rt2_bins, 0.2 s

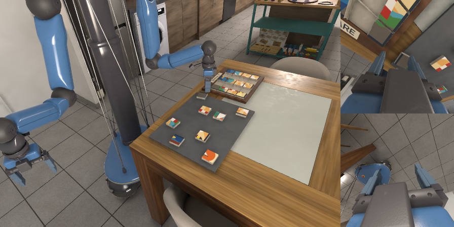R 445 -457 855, 0 0 -100, 0 -100 0, 94. L 291 413 819, 0 0 -100, 82 -58 0, 64. Base. Camera 1068 -208 1452, -69 33 -64, 49 87 -8

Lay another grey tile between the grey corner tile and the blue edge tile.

0 128 128 128 128 128 128 0 135 113 123 129 128 95 69 128 128 128
